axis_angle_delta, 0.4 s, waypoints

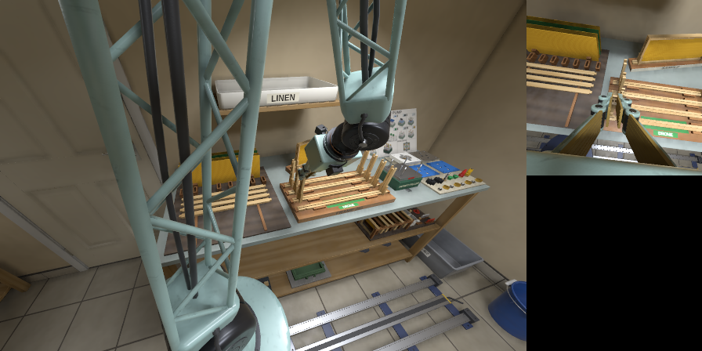R -346 -357 221, -1 -59 -81, -100 2 -1, 9. Base. Head -106 37. Camera -43 126 629, -22 -77 -60, -96 27 0

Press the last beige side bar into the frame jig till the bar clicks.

position: -2.4 1.4 -1.5; rotation: 0.97 0.18 -0.14 1.1; gripper: 0.0
base: 0.0 0.0 0.0
